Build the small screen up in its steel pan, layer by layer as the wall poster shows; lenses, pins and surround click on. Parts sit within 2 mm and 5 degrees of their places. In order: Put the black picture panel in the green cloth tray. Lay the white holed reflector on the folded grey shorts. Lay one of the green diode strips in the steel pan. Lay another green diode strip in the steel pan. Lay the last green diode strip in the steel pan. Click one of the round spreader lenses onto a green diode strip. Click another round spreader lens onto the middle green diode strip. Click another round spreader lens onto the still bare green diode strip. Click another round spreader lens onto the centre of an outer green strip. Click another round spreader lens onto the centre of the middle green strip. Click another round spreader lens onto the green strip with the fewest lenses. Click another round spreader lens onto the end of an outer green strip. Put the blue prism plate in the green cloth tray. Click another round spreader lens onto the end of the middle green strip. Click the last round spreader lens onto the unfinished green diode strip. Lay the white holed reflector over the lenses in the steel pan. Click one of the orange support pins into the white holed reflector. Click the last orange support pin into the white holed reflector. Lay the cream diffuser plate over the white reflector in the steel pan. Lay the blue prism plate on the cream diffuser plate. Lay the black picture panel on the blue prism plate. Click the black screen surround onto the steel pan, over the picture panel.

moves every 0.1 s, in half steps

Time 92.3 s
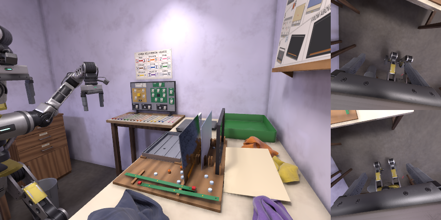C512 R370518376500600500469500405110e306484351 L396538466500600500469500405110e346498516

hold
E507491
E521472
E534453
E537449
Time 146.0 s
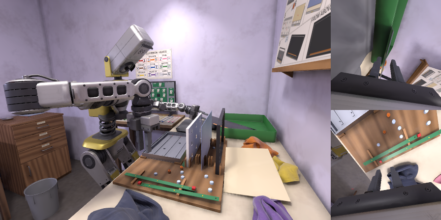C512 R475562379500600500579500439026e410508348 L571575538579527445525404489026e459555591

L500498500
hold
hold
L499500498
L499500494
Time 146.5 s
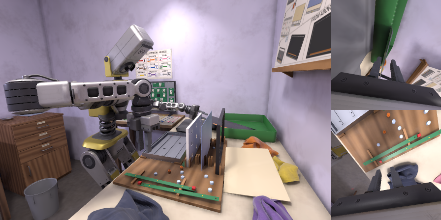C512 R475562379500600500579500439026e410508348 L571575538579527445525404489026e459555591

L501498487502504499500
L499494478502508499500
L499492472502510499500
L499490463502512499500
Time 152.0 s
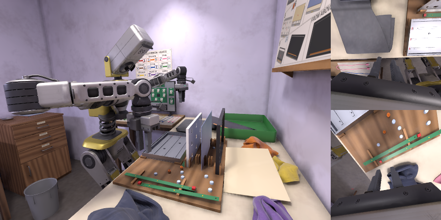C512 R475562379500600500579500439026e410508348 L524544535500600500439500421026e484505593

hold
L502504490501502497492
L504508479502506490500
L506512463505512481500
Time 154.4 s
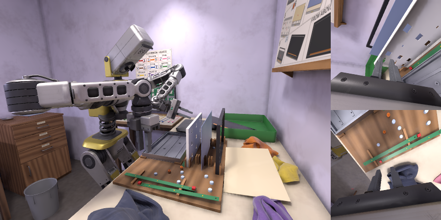C512 R475562379500600500579500439026e410508348 L531554467593534483464592485018e518491521

L494498446509520470500
L491498445509520470500
L490498443508520468500
L490498441508520468500
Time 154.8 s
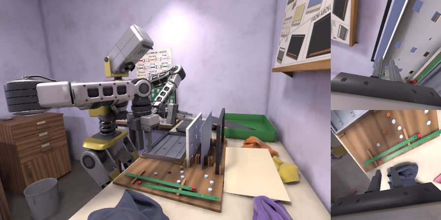C512 R475562379500600500579500439026e410508348 L529554455595513471485599495018e515494506

L488498442507518471500e478510433
L490500452506514478500e479506446
L492498466504510485500
L495500483503506492500
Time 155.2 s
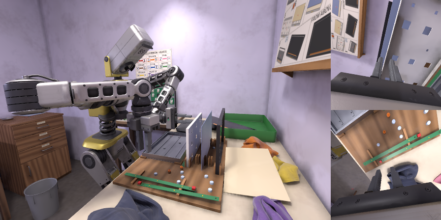C512 R475562379500600500579500439026e410508348 L527553446593500462499600500018e511496494

hold
hold
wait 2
L504500498
L509500496
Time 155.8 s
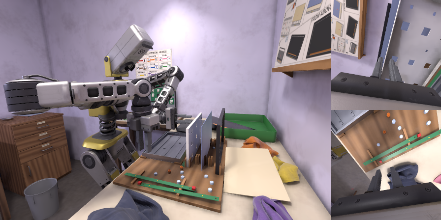C512 R475562379500600500579500439026e410508348 L527553446592500462500600500018e511496494

L515498495
L519498494
L520500491
L518500492
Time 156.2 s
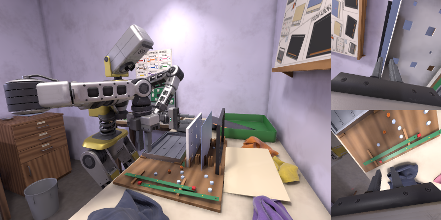C512 R475562379500600500579500439026e410508348 L531553444593500462500600500018e511495495

L513500494
L506500498
L502500499
hold
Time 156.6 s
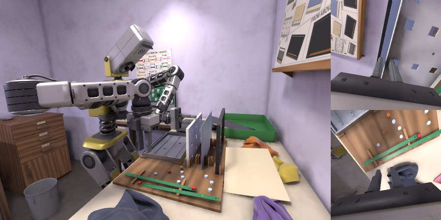C512 R475562379500600500579500439026e410508348 L532553443592500462500600500018e511495495

L500500500500500500482
hold
hold
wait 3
L500498500
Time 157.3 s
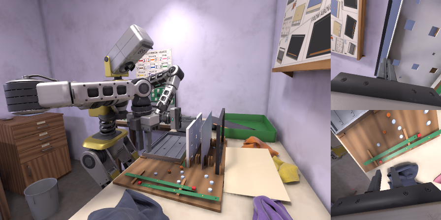C512 R475562379500600500579500439026e410508348 L532553443592500462500600500001e511495495

L500494500
L502482499
L500468500
L500454500e492460517
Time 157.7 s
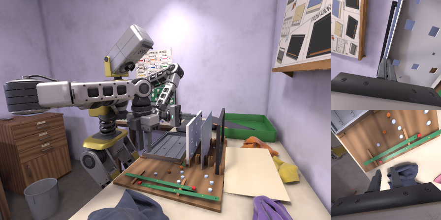C512 R475562379500600500579500439026e410508348 L532548443592501462499600500001e511492497

L500442500e486452519
L500444500
L500458500
L500476500
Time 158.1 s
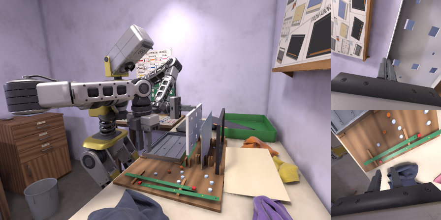C512 R475562379500600500579500439026e410508348 L532538443592500462500600500001e509483502

hold
hold
hold
L505502511502500504500
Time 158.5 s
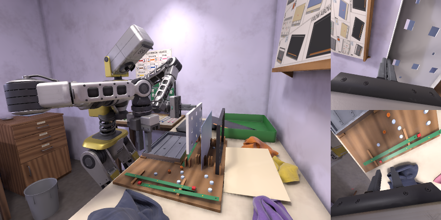C512 R475562379500600500579500439026e410508348 L532538444592501462499600500001e509483502

L512504528505500511500
L520508550508500518500
L525514568511502526500e504466590
L528520579514502531500e506476619
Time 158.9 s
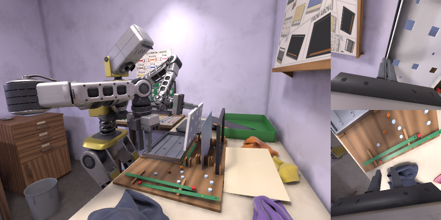C512 R475562379500600500579500439026e410508348 L537540455591518462484598507001e510478515

L526524585513500534500e513504649
L526528589513500534500e508532664
L526528589514500533500e492546667
L524530590514500533500e475554659
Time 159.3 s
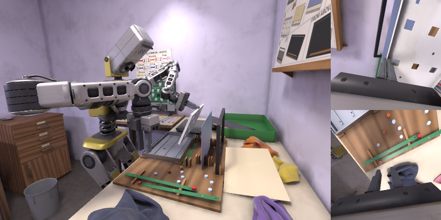C512 R475562379500600500579500439026e410508348 L542546474583543465460590517001e511482549

L524532590514500533500e461560646
L523532593514500533500e450564631
L523532593514500533500e445566609
L521532593514500533500e443564590
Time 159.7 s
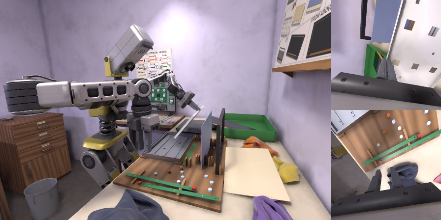C512 R475562379500600500579500439026e410508348 L547553493569566470440575526001e501496576

L520536596514500533500e445552570
L520536596514500533500e451536552
L517538595514500533500e460530537
L517538593514500533500e470530526
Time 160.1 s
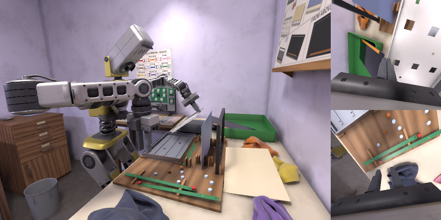C512 R475562379500600500579500439026e410508348 L551561514551583478423556532001e491505589

L514540592515500535500e482518514
L512544588515500535500
L513546586516500532500
L512552582516498532500
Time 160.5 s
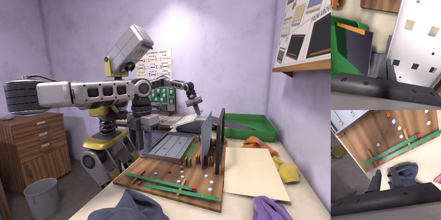C512 R475562379500600500579500439026e410508348 L554570533529595488413531537001e488508591

L510554578514498533500
L507560571514498533500
L505562561514500531500
L505558546510500524500
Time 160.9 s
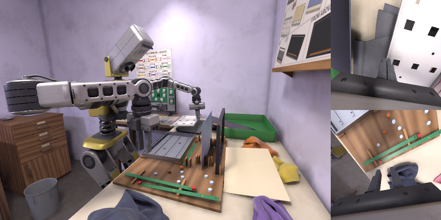C512 R475562379500600500579500439026e410508348 L556583547506600497408506538001e493509587

L503552531507498517500
L501540517506498508500
L501528506503500503500
L500516500
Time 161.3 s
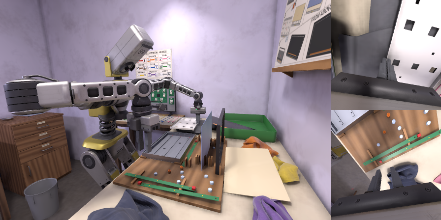C512 R475562379500600500579500439026e410508348 L556591550500600500407500538001e497511584

L500508500
L500504500
hold
hold
L500500500500500500516
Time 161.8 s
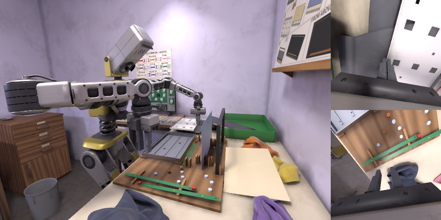C512 R475562379500600500579500439026e410508348 L556592550500600500407500538001e498511584

hold
hold
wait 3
L500498500
L500490500
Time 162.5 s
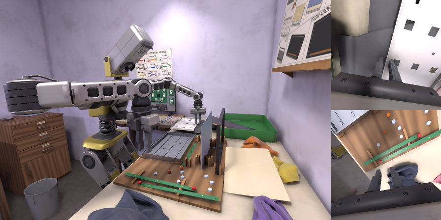C512 R475562379500600500579500439026e410508348 L556592550500600500407500538017e498511584

L499478498500498500504
L500464496500494500500
L500456489500486500500
L498458481500478500500
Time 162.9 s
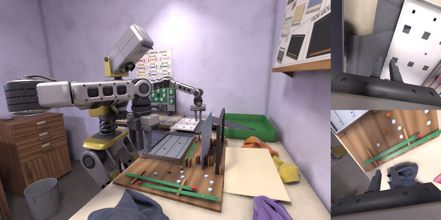C512 R475562379500600500579500439026e410508348 L556584549500600500405500531021e497510585

L498466475500470500500
L496476467500466500500
L492484462500464500500
L492490457500464500500
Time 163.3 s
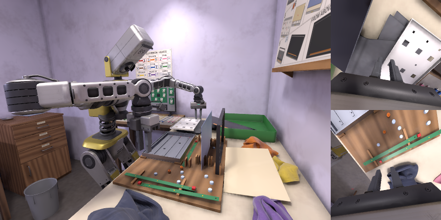C512 R475562379500600500579500439026e410508348 L555579541500600500400500506021e498508583

L493496453500464500500
L488502448500464500500
L487504445499464498500e522488475
L487504440499464498500
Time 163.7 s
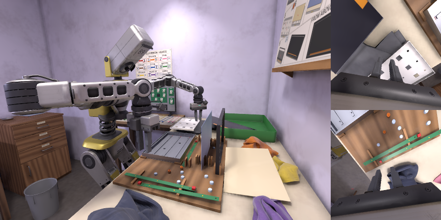C512 R475562379500600500579500439026e410508348 L552579530501600501402501479021e502506579

L485504437500464500500
L482506434500464500500
L481506432498464501500
L480506430498464501500
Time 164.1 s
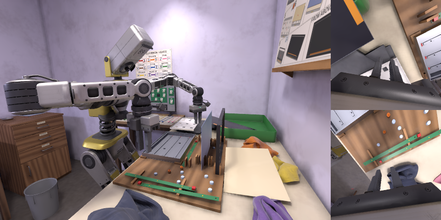C512 R475562379500600500579500439026e410508348 L549580516501600501411501454021e507504572

L481506427500464500500e528490455
L481504426500464500500e529488450
L480504424498462501500e526488449
L478506424498462501500
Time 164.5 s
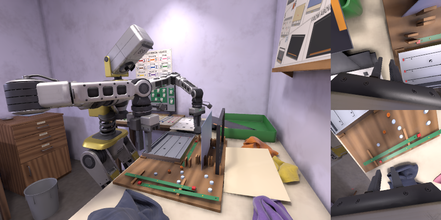C512 R475562379500600500579500439026e410508348 L544582500500600501427501432021e513502562

L480508424500464500500
L480508424500464500500
L481510426498464501500
L483512431498466501500
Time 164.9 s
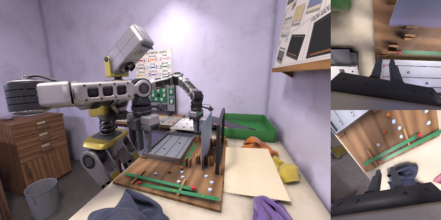C512 R475562379500600500579500439026e410508348 L540584484500600500447500415021e518503549

L484516437498468501500e514500442
L488514453498476501500e508500459
L494508470500484500500
L498504486500492500500
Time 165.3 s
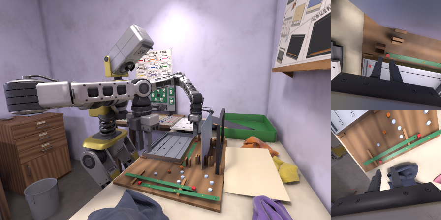C512 R475562379500600500579500439026e410508348 L538586475499600500461500408021e520503539

hold
L500500500
hold
L500502500
L499510498
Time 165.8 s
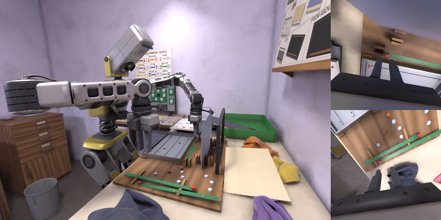C512 R475562379500600500579500439026e410508348 L538586475499600500462500408021e521504539

L497520499
L497528497
L497534497
L497532497
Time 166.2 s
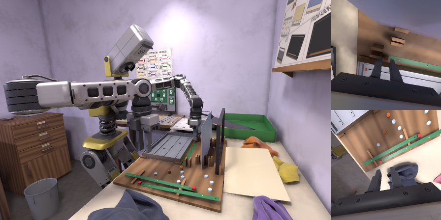C512 R475562379500600500579500439026e410508348 L537593474499600500462500408021e521507537

L497524499
L500516500
L501510502
L500506500
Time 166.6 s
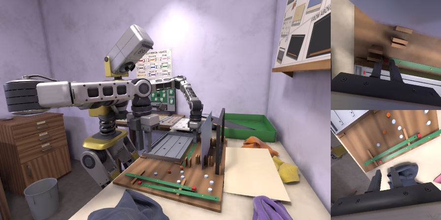C512 R475562379500600500579500439026e410508348 L537596474499600500462500408021e522509537

L500502500
hold
L500500500500500500479
hold
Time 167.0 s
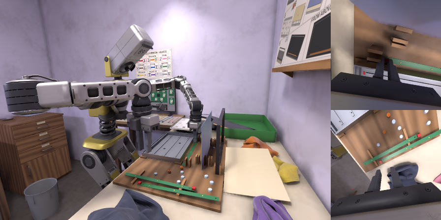C512 R475562379500600500579500439026e410508348 L537596474499600500462500408011e522509537

L500500500
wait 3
L500498500
L500496500
L500492500
L500482500
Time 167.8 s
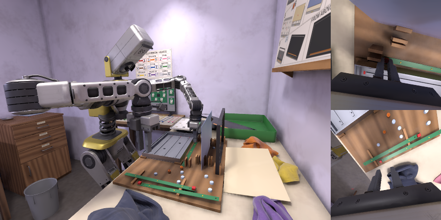C512 R475562379500600500579500439026e410508348 L537595474499600500462500408011e522509537

L500474500
L500468500498500501500
L499466498496500502500e496478506
L500470500e496480506
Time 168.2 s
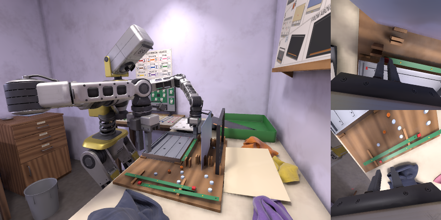C512 R475562379500600500579500439026e410508348 L537589474499600499462499408011e521505539

L500480500
L500490500
hold
hold
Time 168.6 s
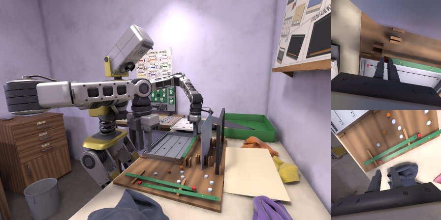C512 R475562379500600500579500439026e410508348 L537586474499600499462498408011e521504539

hold
L495502509
L487502521
L478500536
L471500548502500499500
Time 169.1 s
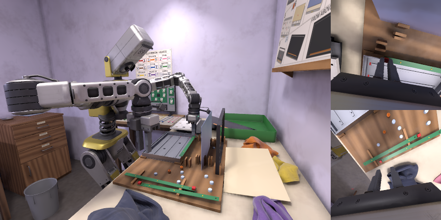C512 R475562379500600500579500439026e410508348 L534586478499600499462498408011e520503544

L469502553
L471506550
L479518537
L488524523
